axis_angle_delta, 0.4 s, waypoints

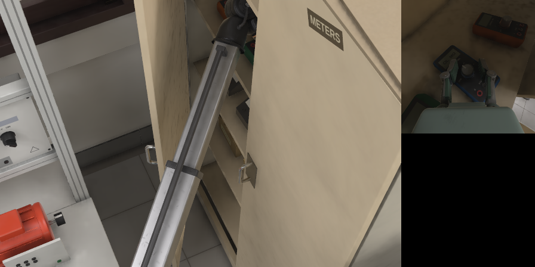R 563 -788 1203, -71 -45 -54, -53 85 0, 45. Base. Camera -245 -160 2559, 48 -20 -86, -41 -91 -1

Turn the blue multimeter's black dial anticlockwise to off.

position: 0.0 0.0 -0.7; rotation: 0.69 -0.72 0.10 0.5; gripper: 0.5
base: 0.0 0.0 0.0
